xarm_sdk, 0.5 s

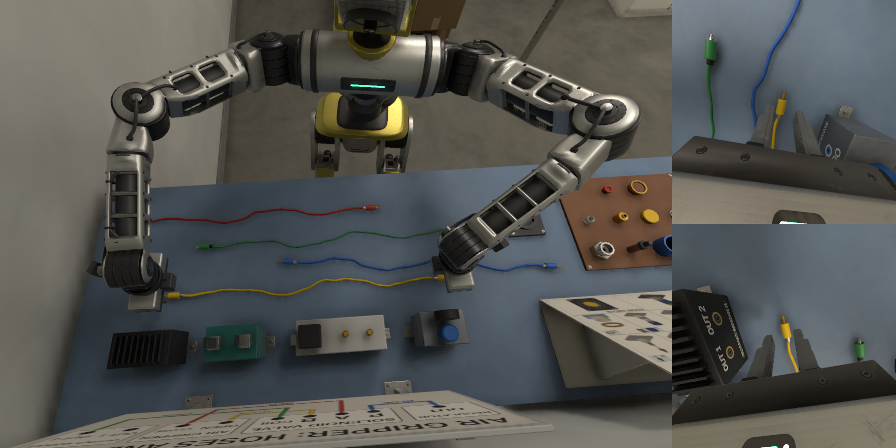R 555 -432 948, 3 -22 -97, -99 -14 0, 28. L 461 222 947, -3 21 -98, 99 15 0, 28. Base. Camera 654 -23 1670, -38 -4 -93, -8 100 -1
right.set_servo_cartesian([554.8, -432.0, 947.9, 179.9, -12.9, -81.9])
right.set_gripper_position(214)
left.set_servo_cartesian([461.5, 221.8, 947.0, 180.0, -12.4, 98.6])
left.set_gripper_position(213)
base.move(0.0, 0.0, 0.0)

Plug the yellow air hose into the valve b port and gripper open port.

right.set_servo_cartesian([553.9, -432.2, 933.9, 180.1, -13.0, -81.6])
left.set_servo_cartesian([460.5, 221.2, 932.7, 179.9, -12.4, 98.3])
base.move(-0.2, 0.0, 0.0)
